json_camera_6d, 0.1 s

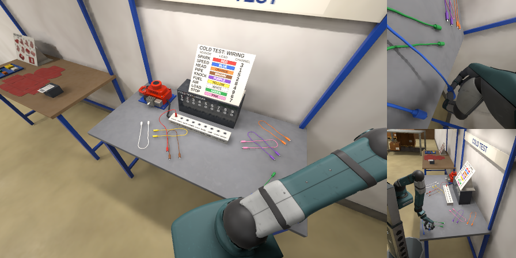R 518 377 736, 47 77 42, 57 -63 53, 2, tips 18 34 106, 18 58 108, 7 44 63. Base. Head -15 49. Camera 856, 0 -66 -75
{"arm": {"position": [0.518, 0.377, 0.736], "rotation": [-0.675, 0.012, 0.737, 0.566, -0.632, 0.529], "gripper": 0.002, "thumb": [0.018, 0.034, 0.106], "index": [0.018, 0.058, 0.108], "middle": [0.007, 0.044, 0.063]}, "base": [0.000, 0.000, 0.000], "head": [-0.259, 0.854]}

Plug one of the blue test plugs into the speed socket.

{"arm": {"position": [0.516, 0.349, 0.688], "rotation": [-0.701, -0.124, 0.702, 0.640, -0.543, 0.543], "gripper": 0.001, "thumb": [0.018, 0.040, 0.103], "index": [0.019, 0.051, 0.103], "middle": [0.007, 0.044, 0.063]}, "base": [0.000, 0.000, 0.000], "head": [-0.260, 0.855]}
